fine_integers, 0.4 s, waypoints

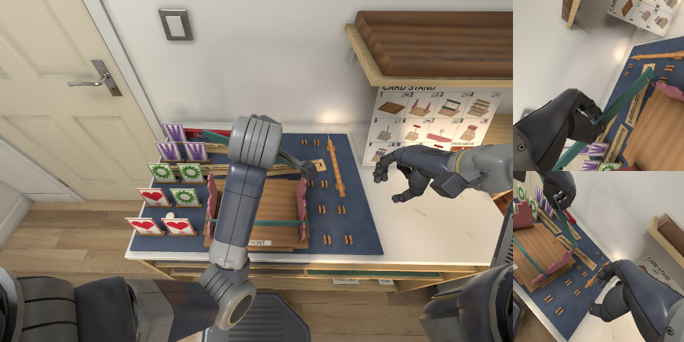R 347 -285 284, -2 4 -100, 96 28 -1, 36, tips 15 22 124, 24 72 125, 6 72 125, -10 40 66, -21 39 60. L 468 -11 263, 24 25 -94, -89 43 -12, 0, tips 15 -38 123, 20 -55 125, 4 -52 125, -12 -48 121, -28 -50 109. Base. Head 0 54. Camera 105 -2 683, 58 0 -81, 0 -100 0
34657,-28467,28415,-18542,-24806,-276,3557,1495,2183,12425,2392,7240,12536,620,7239,12485,-995,3996,6602,-2128,3933,5971,46806,-1089,26286,-15095,23521,1133,24,1546,-3834,12346,2001,-5512,12517,430,-5203,12466,-1243,-4840,12143,-2801,-4998,10938,0,0,0,2,9505

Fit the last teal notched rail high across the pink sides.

33985,-29044,28042,-18667,-25198,104,3564,1506,2153,12429,2414,7224,12548,618,7258,12491,-998,3992,6665,-2098,3933,6031,46682,-275,22846,-18298,24433,187,0,1550,-5928,11548,2001,-4013,11917,460,-4680,12188,-1155,-4578,12015,-2794,-4994,10938,-2,-7,-1,11,9496
